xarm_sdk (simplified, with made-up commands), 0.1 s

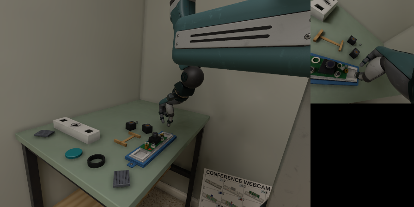R 383 -16 882, 0 -6 -100, 100 -1 0, 12, tips 15 28 124, 15 67 125, 6 43 74. Base. Camera -107 387 1133, 79 -55 -26, -55 -83 8
arm.set_servo_cartesian([383.1, -16.2, 882.0, 179.9, 3.2, 89.3])
arm.set_gripper_position(108)
arm.move_thumb(15.3, 27.9, 124.0)
arm.move_index(15.1, 66.8, 125.5)
arm.move_middle(6.1, 43.3, 73.9)
base.move(0.0, 0.0, 0.0)

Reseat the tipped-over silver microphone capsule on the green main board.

arm.set_servo_cartesian([381.0, -7.0, 875.9, 178.4, 0.0, 85.7])
arm.set_gripper_position(110)
arm.move_thumb(15.5, 27.6, 124.0)
arm.move_index(14.9, 66.5, 125.4)
arm.move_middle(6.0, 43.4, 74.2)
